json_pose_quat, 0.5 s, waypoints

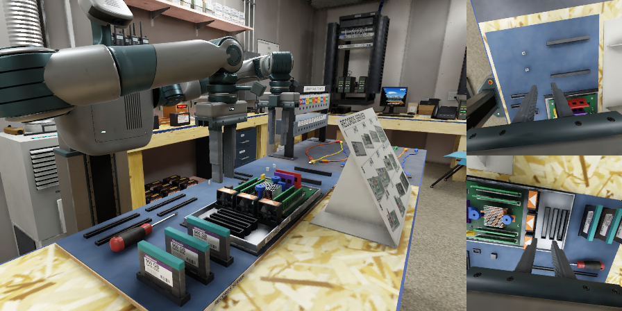R 593 -18 126, 0 0 -100, 6 -100 0, 33. L 517 356 139, 0 0 -100, 100 6 0, 33. Camera 993 -475 325, -61 75 -24, 78 63 0
{"right": {"position": [0.593, -0.018, 0.126], "rotation": [0.001, -1.000, -0.030, -0.001], "gripper": 0.033}, "left": {"position": [0.517, 0.356, 0.139], "rotation": [0.000, 0.685, 0.728, 0.001], "gripper": 0.033}}

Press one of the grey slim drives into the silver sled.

{"right": {"position": [0.668, -0.143, 0.118], "rotation": [0.000, -1.000, -0.030, 0.000]}, "left": {"rotation": [0.000, 0.685, 0.728, 0.002]}}
